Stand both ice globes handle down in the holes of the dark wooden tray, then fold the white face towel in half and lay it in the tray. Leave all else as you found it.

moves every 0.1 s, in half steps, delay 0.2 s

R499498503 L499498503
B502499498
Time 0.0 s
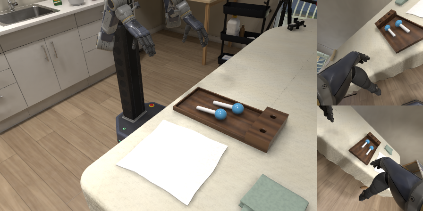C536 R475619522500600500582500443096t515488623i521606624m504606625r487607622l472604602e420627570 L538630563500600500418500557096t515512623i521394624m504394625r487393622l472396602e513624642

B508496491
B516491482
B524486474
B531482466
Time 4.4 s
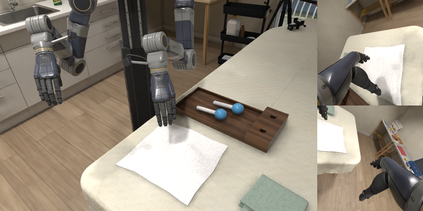C536 R404619436500600500526500403096t515488623i521606624m504606625r487607622l472604602e393627509 L496636425505599515491485598096t515512623i521394624m504394625r487393622l472396602e521624501

L572522513514522503500e549500508
L575520517513522505500e551500511
L575520521513522505500e552498515
L576520525512522506500e550498519
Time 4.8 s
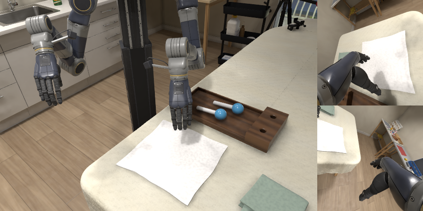C536 R404619436500600500526500403096t515488623i521606624m504606625r487607622l472604602e393627509 L513642428507596526509473596096t515512623i521394624m504394625r487393622l472396602e534624503

L575520531510524510500e549500525
L571518536509524513500e548500530
L568516538506522515500e544498533
L566514539503520515500e542498537
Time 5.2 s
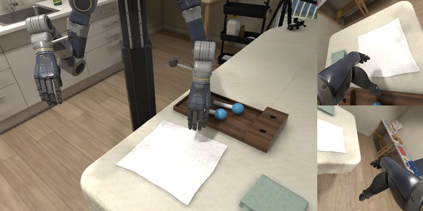C536 R404619436500600500526500403096t515488623i521606624m504606625r487607622l472604602e393627509 L529647435506594533529467590096t515512623i521394624m504394625r487393622l472396602e545624508

L560514541501520516500e538498537
L556510542499518516500e533498538
L551508542497516517500e528498541
L546506541494516516500e524498542
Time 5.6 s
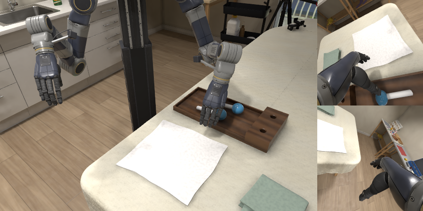C536 R404619436500600500526500403096t515488623i521606624m504606625r487607622l472604602e393627509 L542650443499594533546471584096t515512623i521394624m504394625r487393622l472396602e553624517

L540504540491514516500e520498540
L534504539491512516500e516500537
L529502536491510516500e514498534
L526500531490508514500e510498532
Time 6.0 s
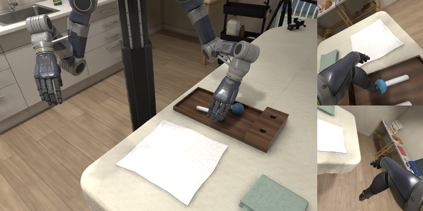C536 R404619436500600500526500403096t515488623i521606624m504606625r487607622l472604602e393627509 L551651452491596527558483580096t515512623i521394624m504394625r487393622l472396602e558624527

L524500527491506511500e508498529
L518500526491506508500e505498525
L515498521491504508500e505498521
L511498516493504507500e504500517
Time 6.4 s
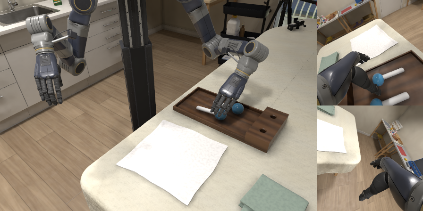C536 R404619436500600500526500403096t515488623i521606624m504606625r487607622l472604602e393627509 L556651457484596522563493578096t515512623i521394624m504394625r487393622l472396602e559624532

L506498513495502503500e502500511
L504498509497500502500e500500507
hold
hold
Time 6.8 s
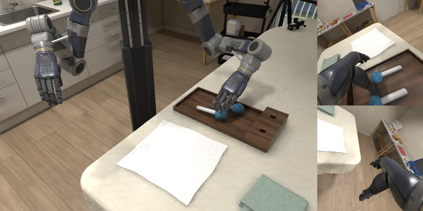C536 R404619436500600500526500403096t515488623i521606624m504606625r487607622l472604602e393627509 L558651460480597517565500576096t515512623i521394624m504394625r487393622l472396602e559624537

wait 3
L499498503
hold
hold
L499500503t500499500i500501500m500501500r500501500
L499502503t500491501i500509501m500509500r500509500l500507504
L499506503t500488501i500513501m500512500r500512500l500509505
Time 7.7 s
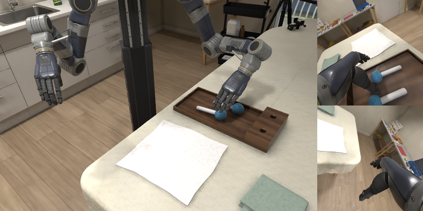C536 R404619436500600500526500403096t515488623i521606624m504606625r487607622l472604602e393627509 L558651460480597517565500576096t515512623i521394624m504394625r487393622l472396602e559624537

L499512503t500485501i500514501m500512500r500512500l501509504
L498518501t500489500i500510500m500512500r500512500l501510504
L500520500t500493500i500503500m500502500r500507500l500506502
L499520503i500501500m500502500r500502500l500504501
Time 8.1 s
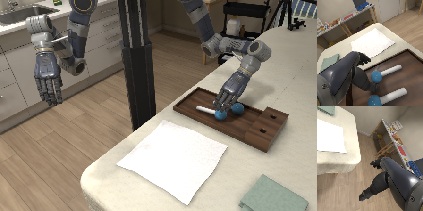C536 R404619436500600500526500403096t515488623i521606624m504606625r487607622l472604602e393627509 L558653460480597517564500576074t515497625i521410626m504407625r488407622l472406607e558624537

L499522503t500493500i500503500m500502500r500501500
L498522501t500485499i500508500m500506500
L500522500t500499500i500500499m500501500
L501526502t500506500i500498500m500501500r500501500
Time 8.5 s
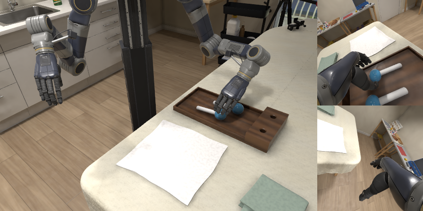C536 R404619436500600500526500403096t515488623i521606624m504606625r487607622l472604602e393627509 L558658460480597517564500576061t515489624i521414626m504412625r488412622l472411609e556625537

L499532503
L499534503
L499528503
L498518501
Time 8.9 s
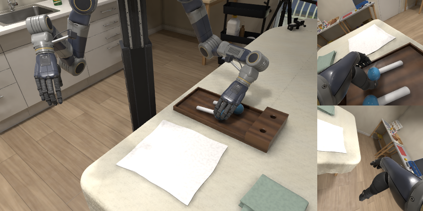C536 R404619436500600500526500403096t515488623i521606624m504606625r487607622l472604602e393627509 L558665460480596517565500576063t515492624i521414626m504414625r488413622l472411609e554626537

L498508501
hold
L501500502
hold
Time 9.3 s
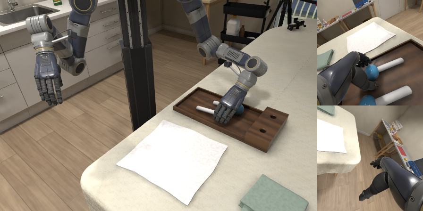C536 R404619436500600500526500403096t515488623i521606624m504606625r487607622l472604602e393627509 L558668460480597517565500576063t515492624i521414626m504414625r488413622l472411609e554626537

Lt500495500i500503500m500504500r500504500l500506500
Lt500488500i500511500m500512500r500512500l500514500
Lt500488500i500511500m500512500r500512500l500513500
Lt500490500i500511500m500507500r500510500l500505500
Lt500496499i500501499m500500499r500503500
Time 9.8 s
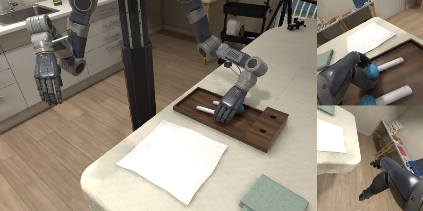C536 R404619436500600500526500403096t515488623i521606624m504606625r487607622l472604602e393627509 L558668460480597517565500576049t515485624i521421626m504421626r488421622l472422609e554626537

Lt501487498i500504499m500502499
Lt501479495i500508498m500504498
Lt502480496m500506498
L498496501t502480496i499513498m500509498r500502500l500503500
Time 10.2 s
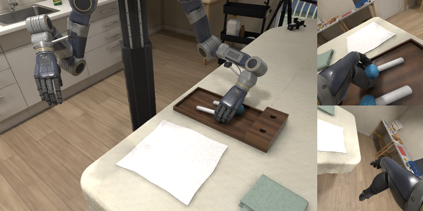C536 R404619436500600500526500403096t515488623i521606624m504606625r487607622l472604602e393627509 L558669460480597517565500576046t515482624i521422625m504422625r488426622l472424609e554626537

L500486500498500497500i499514498
L503474498495500493500
L508460494492500491500
L514448488487500485500e511494505
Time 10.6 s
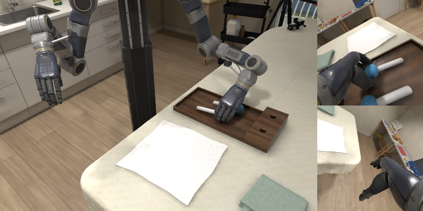C536 R404619436500600500526500403096t515488623i521606624m504606625r487607622l472604602e393627509 L558667460482597516565500576044t515481624i521422625m504422625r488428622l472426609e554626537

L519446482482500478500e510494508
L522448480479500476500
L524452479476500473500
L524454479476500473500
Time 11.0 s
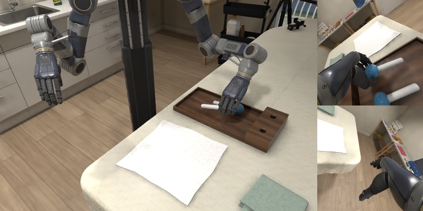C536 R404619436500600500526500403096t515488623i521606624m504606625r487607622l472604602e393627509 L563655455497600502564500576044t515482624i521422625m504422625r488428622l472427609e555626539

L523454477476500473500
L523454477475500471500
L524454479475500471500
L524454479476500473500
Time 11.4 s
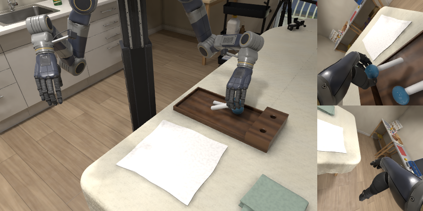C536 R404619436500600500526500403096t515488623i521606624m504606625r487607622l472604602e393627509 L569646450516598487564500577044t515482624i521422625m504422625r488428622l472427609e555626539

L526456477478500471500
L525462476477500470500
L523472477475500471500t500480496m501508499
L523480477475500471500e478510510
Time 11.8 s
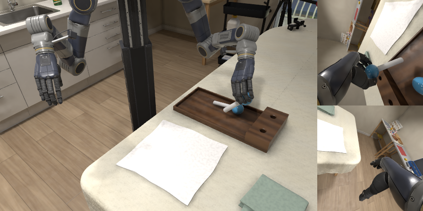C536 R404619436500600500526500403096t515488623i521606624m504606625r487607622l472604602e393627509 L576635443540586468564499577044t516482624i521422625m504422625r488428622l472427609e553627540

L526490477475500471500
L526498477476500473500
L526500477476500473500
L525500476475502471500
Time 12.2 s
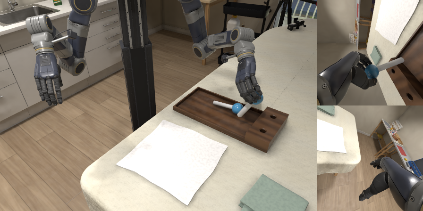C536 R404619436500600500526500403096t515488623i521606624m504606625r487607622l472604602e393627509 L582632437556568454564500577044t515482624i521422625m504422626r488428622l472427609e546629542

L526500477476500473500
L524500479479500476500
L517500486484500480500
L510502490489500488500
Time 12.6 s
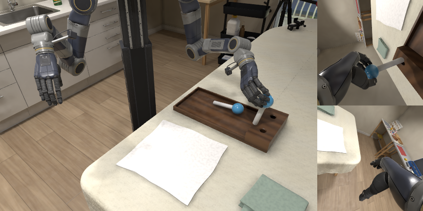C536 R404619436500600500526500403096t515488623i521606624m504606625r487607622l472604602e393627509 L588631431567549444564500577044t515482624i521422625m504422626r488428622l472427609e540631542

L505500497494500495500
hold
hold
hold
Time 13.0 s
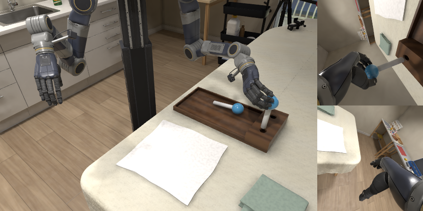C536 R404619436500600500526500403096t515488623i521606624m504606625r487607622l472604602e393627509 L590631429571539441564500577044t515482624i521422625m504422626r488428622l472427609e537631542

L501504504499500498500
L501510504497500499500
L501516504496500501500
L501520504
L499528503
